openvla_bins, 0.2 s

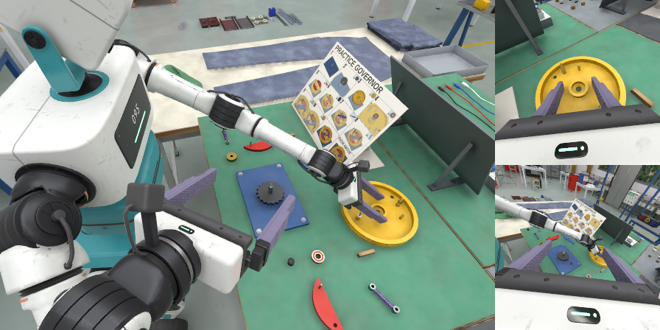R -1 40 422, 44 -34 83, 89 29 -36, 128. L 401 129 810, 78 52 34, -22 74 -63, 70. Base. Camera 735, 0 -65 -76

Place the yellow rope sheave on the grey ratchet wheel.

128 128 128 128 128 128 255 128 130 130 128 128 128 61 128 128 128
